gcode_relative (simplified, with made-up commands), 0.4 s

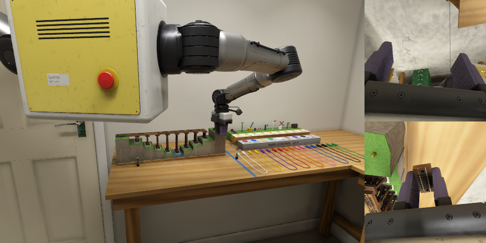R 527 -306 145, 0 0 -100, -74 -67 0, 23. L 302 410 602, 0 0 -100, 0 -100 0, 94. Base. Camera -502 -285 444, 96 16 -24, 16 -99 0

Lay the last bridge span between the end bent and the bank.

T1 G91 G1 X65.4 Y49.5 Z19.8 A-0.1 B0.2 C-15.8 S0.2
